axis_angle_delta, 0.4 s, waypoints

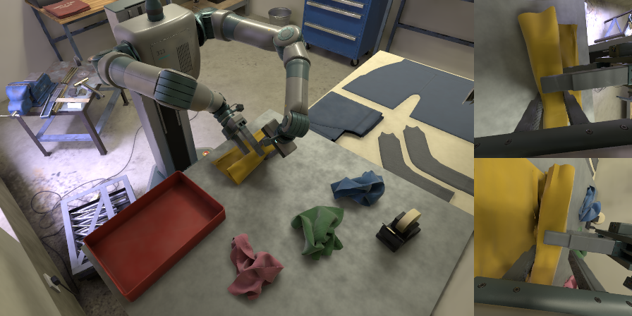R 594 -17 49, 85 -1 -53, 53 -1 85, 72. L 590 25 40, -53 1 -85, -85 1 53, 43. Base. Camera 1134 -585 887, -51 45 -73, 70 71 -5

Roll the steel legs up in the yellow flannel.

right position: -1.8 0.0 0.2; rotation: 0.68 0.66 0.31 0.4; gripper: 7.1
left position: 0.0 0.0 0.1; rotation: -0.96 -0.22 -0.18 0.1; gripper: 3.3
base: 0.0 0.0 0.1
